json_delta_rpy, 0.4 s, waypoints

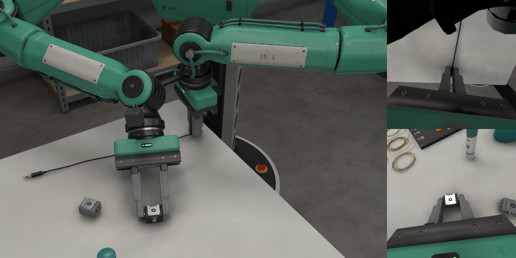R 708 41 20, 71 29 -64, 37 -93 -1, 32. L 472 62 16, -3 2 -100, -80 -60 1, 6. Camera 1177 214 583, -77 -17 -62, -22 97 1

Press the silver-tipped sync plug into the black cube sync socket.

{"right": {"position": {"x": 0.0, "y": 0.1, "z": -2.0}, "grip": 0.20}, "left": {"position": {"x": 58.0, "y": 49.8, "z": 20.8}, "rotation": {"roll": -0.1, "pitch": 0.1, "yaw": 8.1}, "grip": 0.00}}
